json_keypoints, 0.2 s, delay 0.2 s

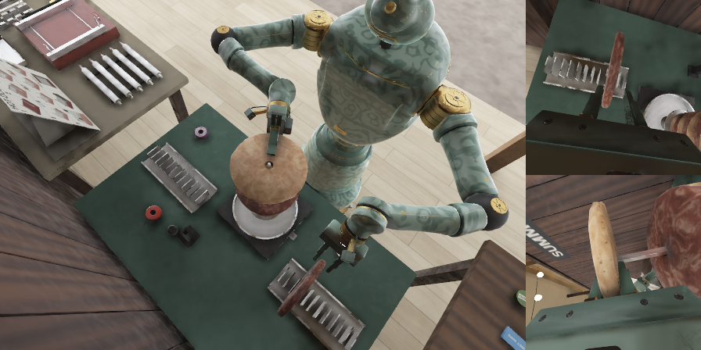R 570 -28 376, 83 56 -1, -1 0 -100, 18. L 653 257 220, 55 -1 -83, 0 -100 1, 36. Base. Camera 867 192 1018, -33 -27 -90, -68 73 3
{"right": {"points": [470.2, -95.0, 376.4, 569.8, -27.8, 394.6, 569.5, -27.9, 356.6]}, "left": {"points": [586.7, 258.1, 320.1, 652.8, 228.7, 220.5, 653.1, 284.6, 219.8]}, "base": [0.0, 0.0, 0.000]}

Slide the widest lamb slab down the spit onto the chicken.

{"right": {"points": [471.3, -95.0, 355.5, 570.9, -27.7, 362.5, 570.5, -28.0, 342.5]}, "left": {"points": [601.0, 263.3, 298.4, 667.3, 233.8, 198.7, 667.5, 289.8, 198.0]}, "base": [-0.1, -0.1, 0.000]}
